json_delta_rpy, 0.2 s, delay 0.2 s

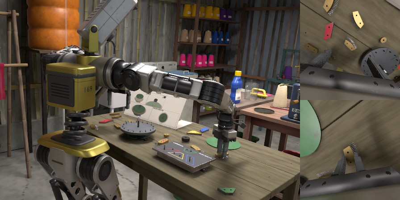R 342 -520 19, 0 0 -100, -61 -79 0, 25. L 391 86 132, 0 0 -100, 0 -100 0, 110. Base. Camera -916 -807 534, 86 46 -22, 48 -87 6

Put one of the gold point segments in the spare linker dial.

{"right": {"position": {"x": -2.7, "y": 27.7, "z": 20.8}, "rotation": {"roll": 0.0, "pitch": 0.0, "yaw": 1.5}, "grip": 0.14}}
